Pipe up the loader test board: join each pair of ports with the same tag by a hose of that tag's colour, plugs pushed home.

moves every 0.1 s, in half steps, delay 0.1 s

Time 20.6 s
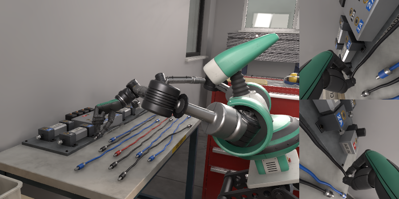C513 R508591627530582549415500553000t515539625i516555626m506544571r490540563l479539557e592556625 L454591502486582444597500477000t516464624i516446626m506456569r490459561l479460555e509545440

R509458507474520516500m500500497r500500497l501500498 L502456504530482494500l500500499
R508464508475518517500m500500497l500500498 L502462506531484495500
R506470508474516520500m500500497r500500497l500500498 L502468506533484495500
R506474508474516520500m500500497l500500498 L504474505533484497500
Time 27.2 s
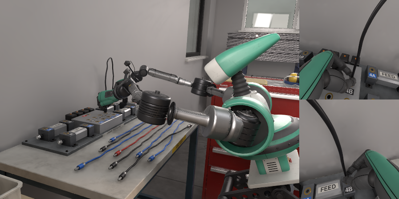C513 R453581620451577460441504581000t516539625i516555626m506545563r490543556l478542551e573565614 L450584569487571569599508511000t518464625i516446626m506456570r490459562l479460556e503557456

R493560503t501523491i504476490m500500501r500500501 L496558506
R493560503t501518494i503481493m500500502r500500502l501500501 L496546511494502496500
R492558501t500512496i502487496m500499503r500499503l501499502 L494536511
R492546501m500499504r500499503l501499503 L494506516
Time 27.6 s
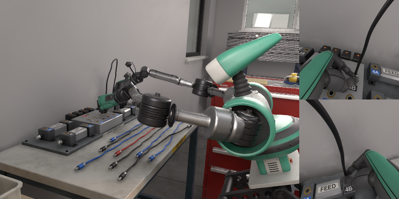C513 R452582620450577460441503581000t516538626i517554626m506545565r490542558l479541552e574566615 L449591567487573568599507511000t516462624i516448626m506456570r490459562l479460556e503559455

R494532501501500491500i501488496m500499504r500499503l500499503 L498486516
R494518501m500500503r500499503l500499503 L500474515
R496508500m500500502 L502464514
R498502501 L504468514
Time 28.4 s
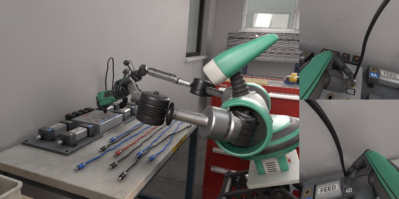C513 R452580621453579460441505581000t515538625i516554626m506544569r490541562l478540556e572564613 L449584568488573567599506511000t513460624i517450625m506456570r490459562l479460556e503557456

Rt501518494i503482493r500501499
Rt501520493i503481492m500500497r500501498l500501498 Lt503492497i501511495m500500499
Rt500519494i501482493m500500497r500500497l500501498 Lt503495498i501508497
Rt502519493i504480492m500500497r500501497l500501498
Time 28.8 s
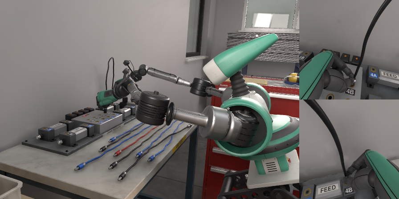C513 R452580621453579460441505581000t515539625i516555626m506544567r490542560l479540554e572564613 L449584569488574567599506511000t513460623i517451625m506456569r490459562l479460556e503556456

Rt501517494i503481493m500500497l500501498 Lt503495499m500500501
Rm500501498r500501498l500501498
Rt502519493i504480492m500501498
Rr499501498
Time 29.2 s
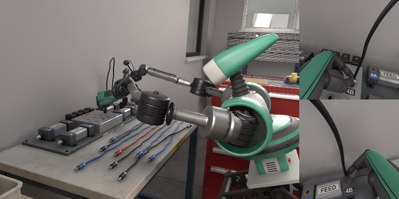C513 R452580621453579460441505581000t515539625i516555627m506544564r490542557l478542552e572564613 L449584568488573567599506511000t513460623i517450625m506456570r490459562l479460556e503556456

Rt502522492i504477491 Lr500501501
Rt502524490i505474489
Rt503527488i506471487
Rt503530487i506470486
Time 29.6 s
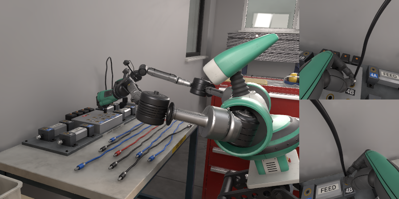C513 R452580621453579460441505581000t515538625i516554626m506545563r489543556l478542551e572564613 L449584568488573567599506511000t513460624i517450625m506456570r491459562l479460556e503556456

Rt503531486i506469485
Rt503532485i506468484
Rt504533485
Ri506467483
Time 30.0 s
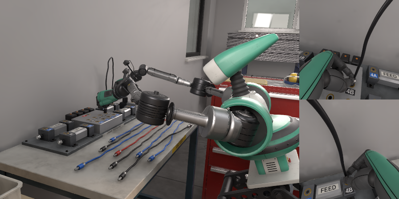C513 R452580621453579460441505581000t515538625i517554626m506545563r489543556l478542551e572564613 L449584568488573567599506511000t513460624i517450625m506456570r491460562l479460556e503557456

Rt503533485i506467483
hold
hold
hold
R500490500
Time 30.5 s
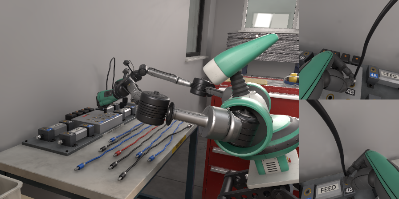C513 R452580621453579460441505581000t515539625i517554626m506545563r489543556l478542551e572564613 L449584568488573567599506511000t513460624i517450625m506456570r491460562l479460556e503557456

R500478500
R500472500t503530487i506470486
R502472499t503531486i506468484
Rt503529487i506470486l500500499
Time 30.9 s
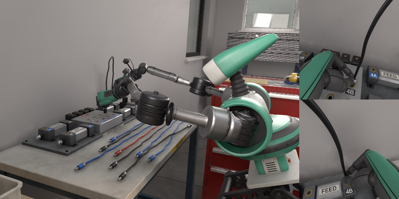C513 R452576621453579460441505581000t515539625i516554626m506545563r489543556l478542551e571562612 L449584568488573567599506511000t513460624i517450625m506456570r491460562l479460556e503556456

R501498502t502521492i504478491m500501499
Rt501518494i503482493
hold
hold
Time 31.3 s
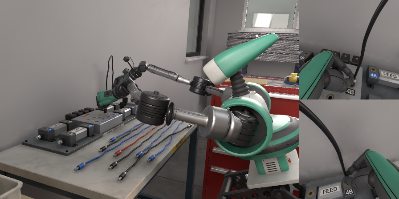C513 R452576621453579460441505581000t515539625i516555627m506546562r489543556l478542550e571562612 L449584568488573567599506511000t513460624i517450625m506456570r491460562l479460556e503556456

hold
Rm500499500
R501502502
hold
